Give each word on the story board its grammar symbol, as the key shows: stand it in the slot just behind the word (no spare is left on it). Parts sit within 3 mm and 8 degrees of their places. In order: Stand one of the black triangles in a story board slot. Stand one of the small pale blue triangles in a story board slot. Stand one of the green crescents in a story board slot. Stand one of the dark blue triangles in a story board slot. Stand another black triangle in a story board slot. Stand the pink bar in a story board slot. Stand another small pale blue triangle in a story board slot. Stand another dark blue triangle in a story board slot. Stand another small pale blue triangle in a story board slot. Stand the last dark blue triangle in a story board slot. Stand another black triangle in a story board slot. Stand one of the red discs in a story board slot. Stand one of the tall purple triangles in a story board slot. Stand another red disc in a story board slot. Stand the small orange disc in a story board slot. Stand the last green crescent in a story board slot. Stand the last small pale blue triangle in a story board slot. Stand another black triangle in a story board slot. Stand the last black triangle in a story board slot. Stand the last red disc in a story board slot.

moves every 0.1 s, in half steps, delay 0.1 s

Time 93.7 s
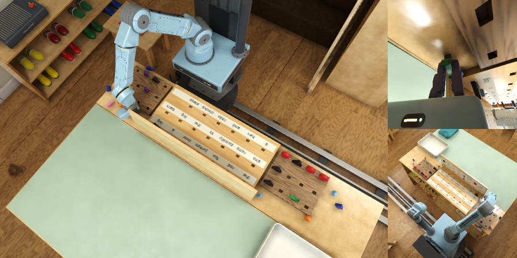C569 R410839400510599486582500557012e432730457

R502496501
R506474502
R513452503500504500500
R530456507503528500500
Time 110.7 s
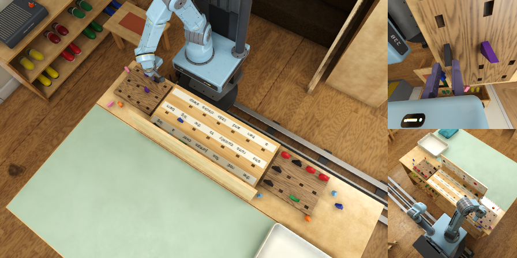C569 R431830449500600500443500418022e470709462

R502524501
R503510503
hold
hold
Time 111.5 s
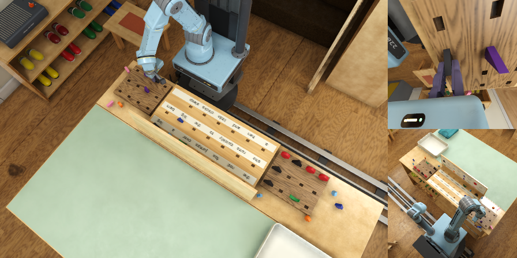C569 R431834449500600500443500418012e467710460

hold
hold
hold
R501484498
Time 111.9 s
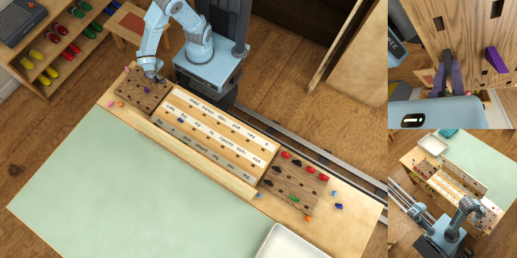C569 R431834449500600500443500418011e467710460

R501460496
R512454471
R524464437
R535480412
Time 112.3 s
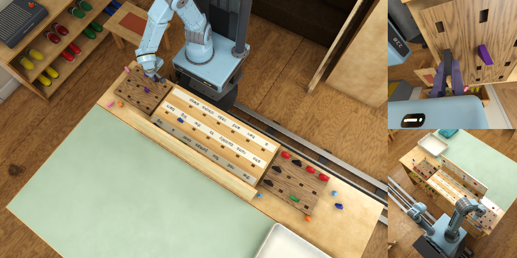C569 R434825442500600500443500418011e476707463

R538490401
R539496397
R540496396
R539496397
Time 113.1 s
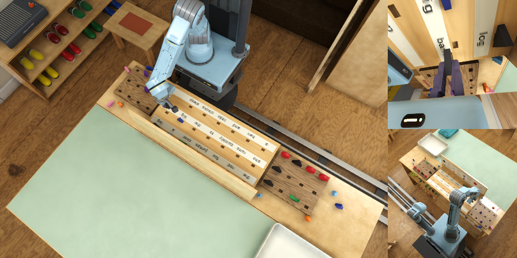C569 R448825404500600501443501418011e486715446

hold
R500502500
hold
hold
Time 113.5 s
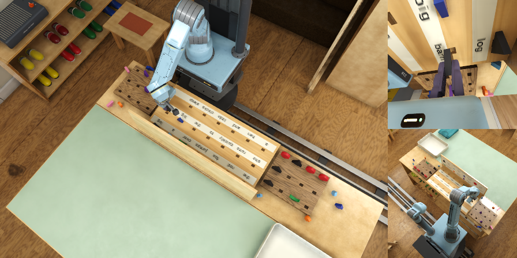C569 R448827404500600500443500418011e486716444

R500502500
R498506496
R497508495
R495508493498498499500
R497508495
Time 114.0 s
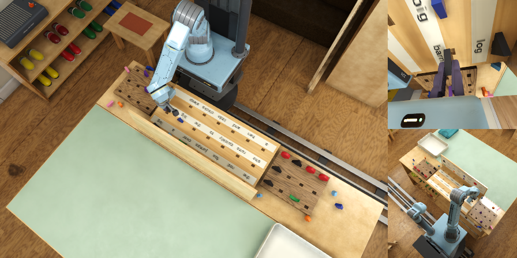C569 R448828403500600500443500418011e485716443

R497510497
R498510499
R500510500
R500512500
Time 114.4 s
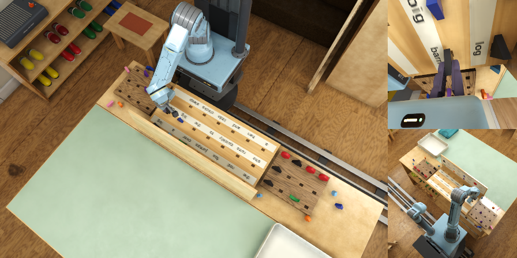C569 R447830402501600500444500417011e484717442

R500512500
R500512500
R500510500
R500510500
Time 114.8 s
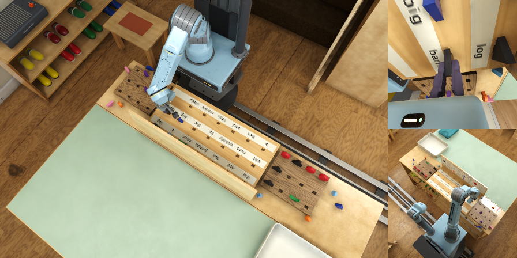C569 R447832402501600500444500417011e483718440

R500508500
hold
hold
R500502500500500500511
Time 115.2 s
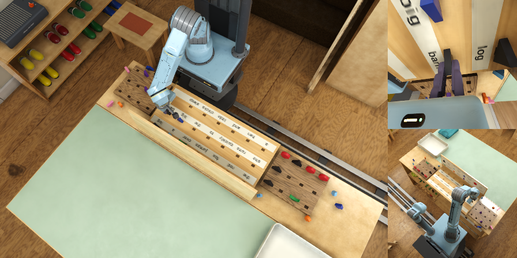C569 R447834402501600500444500417011e483719439

hold
hold
hold
hold
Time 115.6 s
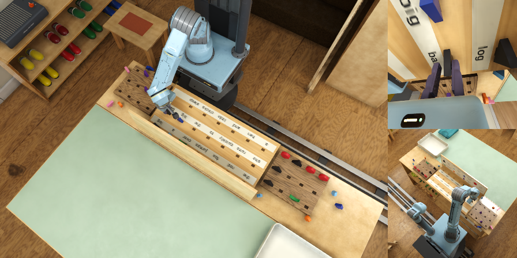C569 R447834402501600500444500417022e483719439

R498496499
R498480499
R498456499
R491442514500502500500
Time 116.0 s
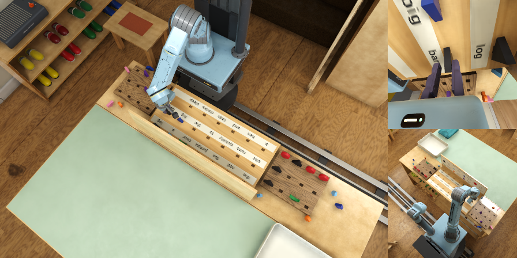C569 R447829402501600499444500417022e484717442

R477446540500506500500
R458464569500510500500
R443486587502514501500
R429500597502516501500
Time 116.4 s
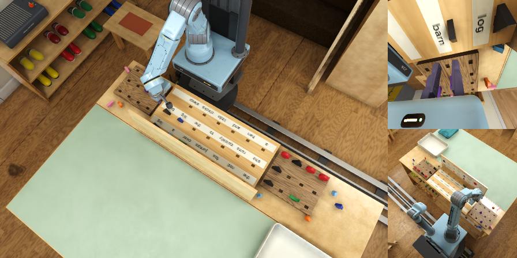C569 R440821413501600499439500421022e483712450

R420506595500514500500
R417508593500514500500
R416508591502516501500
R416508588502516501500
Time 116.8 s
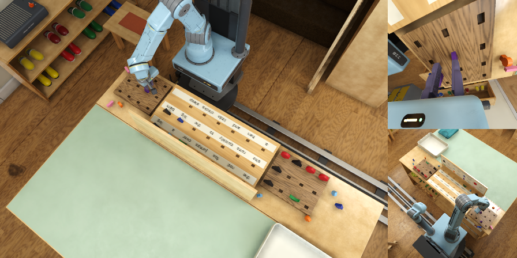C569 R424822433500600499431500428022e474710457

R416508588500516500500
R416508588500516500500
R414508590500516500500
R418512585502514501500
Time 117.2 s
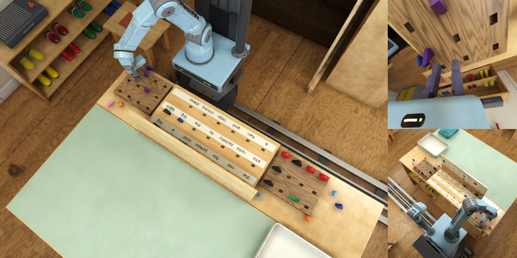C569 R405824453500600499423500437022e462712460

R424520582502514501500
R442530561500512500500
R466540534
R488536511
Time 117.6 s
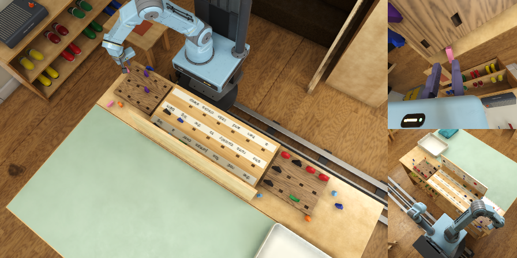C569 R391829468500600500417500444022e447717462

R497518503
hold
hold
hold
R501518498500502500500
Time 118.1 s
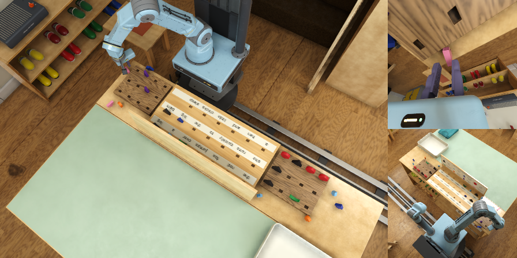C569 R390833469500600500417500444022e443720462

R501534498
R502532501
R505516504502500501478
hold
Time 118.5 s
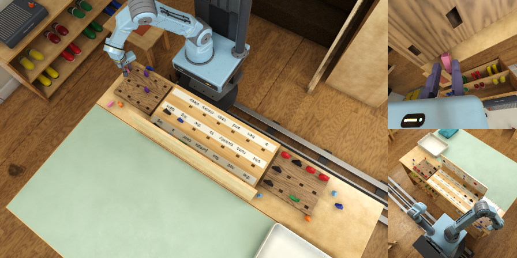C569 R390838469500600500417500445022e440722461

hold
hold
hold
hold
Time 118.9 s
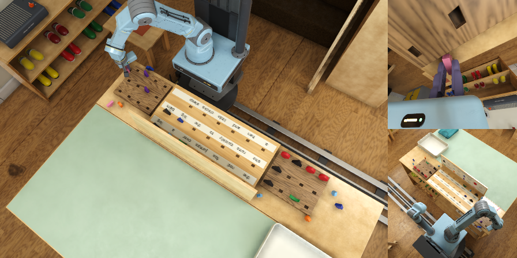C569 R391839469500600501417500445011e440722461

R500496500
R501472498
R503444497
R515428489
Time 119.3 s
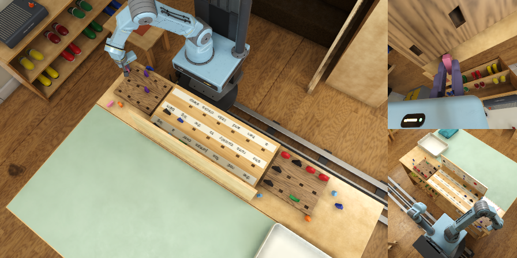C569 R391834469500600500417500445011e444719462

R534432479
R563450459500496500500
R587474443500492500500
R600492433501490498500
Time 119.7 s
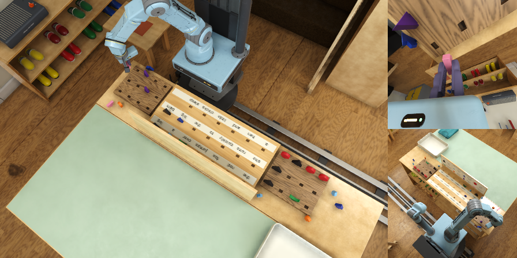C569 R401822462499600500418499443011e460711464

R605498431500490497500
R603500430498492499500
R605500431500492500500
R605500431500492500500
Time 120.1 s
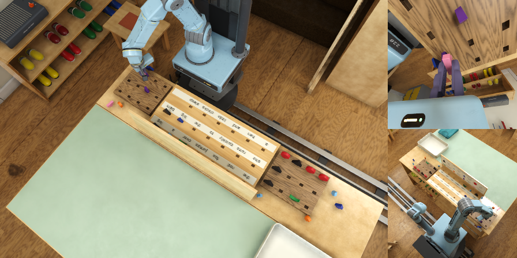C569 R420821449500600500421500439011e471708464

R603500433500492500500
R603500430500492500500
R605500431500492500500
R606500429498490499500
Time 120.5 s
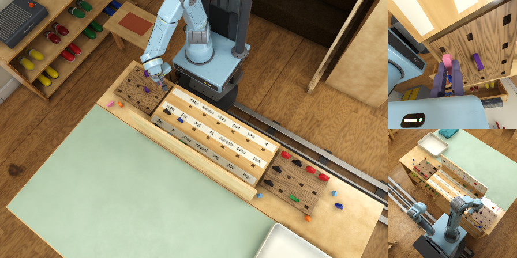C569 R443821434499600501425500434011e484706464

R604500428498490499500
R603500430498492499500
R603500430500492500500
R603500430500492500500
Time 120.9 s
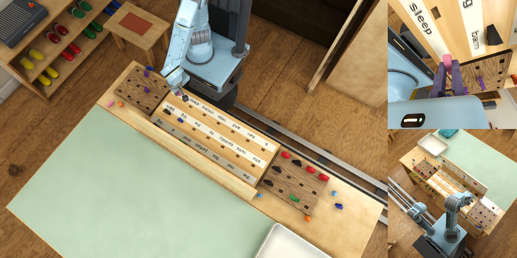C569 R466821418499600500429500429011e494707462

R604500428498492499500
R603500430500492497500
R604500428501492498500
R604502428500490500500
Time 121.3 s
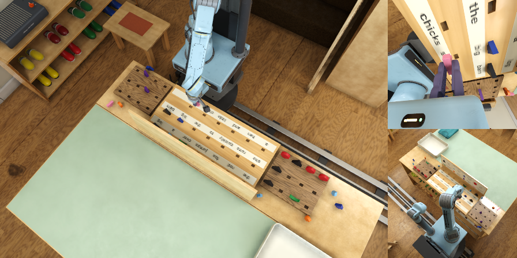C569 R488821403500600500434500425011e505710456

R603500430497490500500
R604500428498492499500
R600502430500492500500
R596512435500492500500
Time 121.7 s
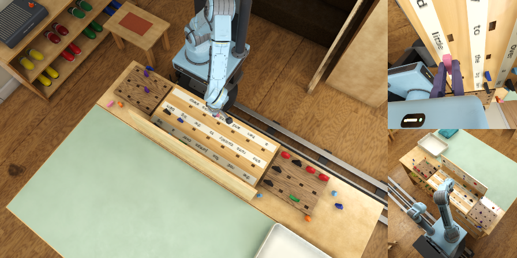C569 R514821386500600501439500421011e519719447

R586524441498492499500
R555536462
R523542482
R504528495
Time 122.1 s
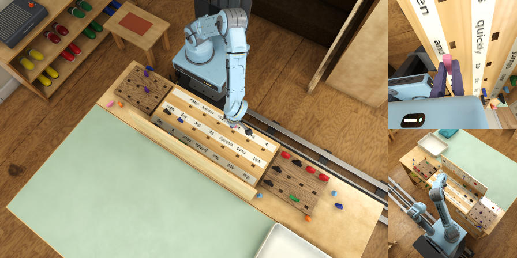C569 R529827375500600500443500418011e527727440

hold
hold
hold
hold
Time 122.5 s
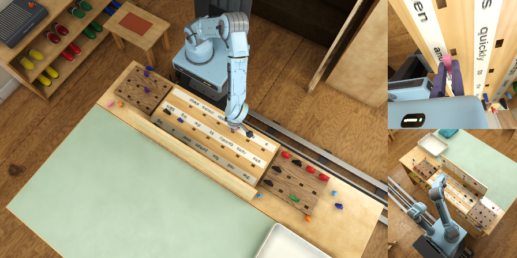C569 R529830375500600500443500418011e527727439

R500504497
R498506496
R498508493498500499500
R497508495
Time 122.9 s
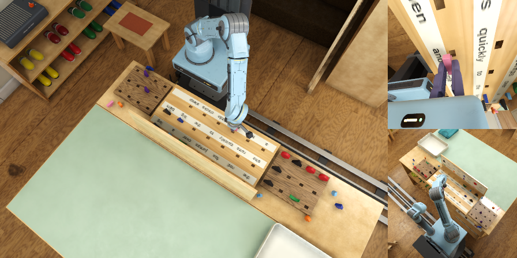C569 R529830374500600500443500418011e527728438

R497510495498500499500
R498508496
R500508497
R501508498
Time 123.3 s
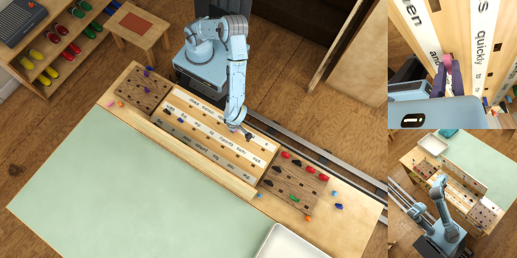C569 R528832373501600499443500418011e527729437

R500510500
R500510500
R500512500
R500512500
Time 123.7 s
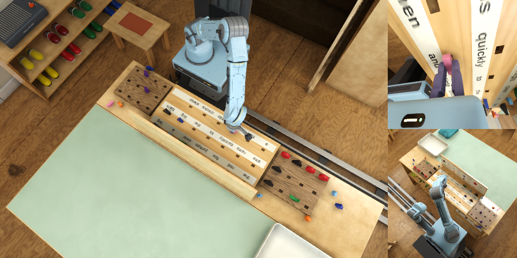C569 R528834373501600499442499418011e527730436

R500512500
R502512501
R502510501
hold
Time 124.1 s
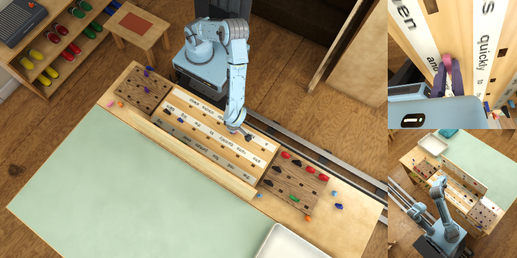C569 R528837373501600499443499418011e527731435

hold
R500500500
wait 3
R500500500500500500511
hold
hold
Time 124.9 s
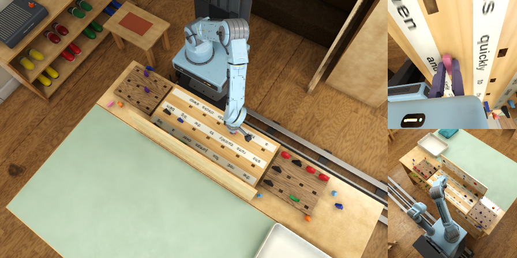C569 R528837373501600499443499418018e527731435

hold
hold
R500500500
R498494499
R498476499
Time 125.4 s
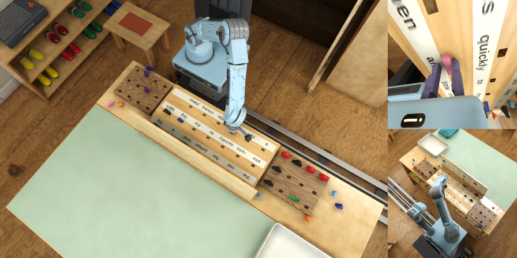C569 R528837373501600499443499418022e527731435

R498456499
R500440500
R501438498
R500450500
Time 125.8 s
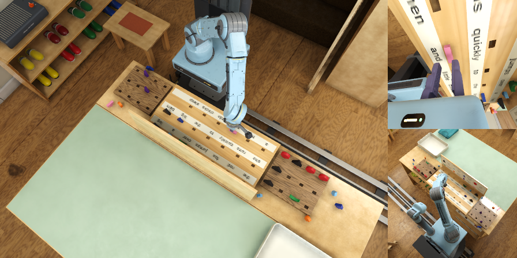C569 R528826373501600499443499418022e526727438

R500466500
R500482500
hold
hold
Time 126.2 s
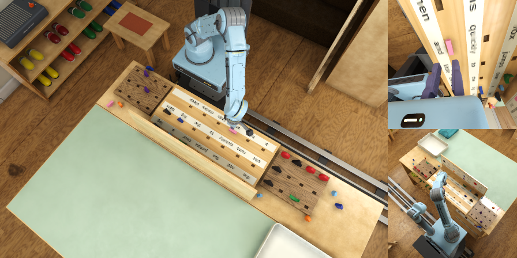C569 R528820373501600499443499418022e525724442

hold
B500503500
B500509500
B500518500
B500528499
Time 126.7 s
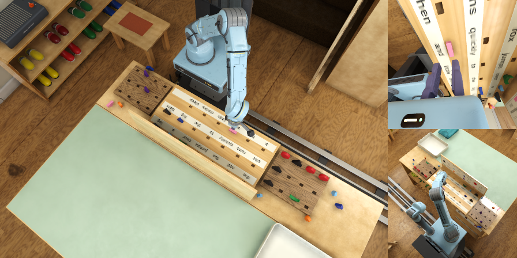C569 R531820371501600499443499418022e528724440

B500536499
B501543500
B501549500
B500556499
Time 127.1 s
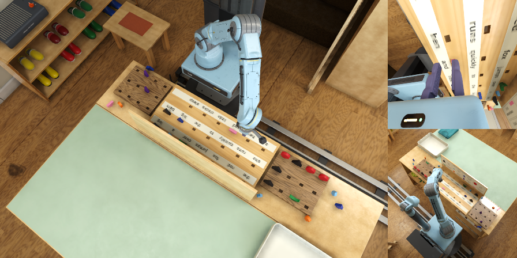C569 R545820360501600499442499418022e542724429

B500560499
B500563499
B500566499
B501568499
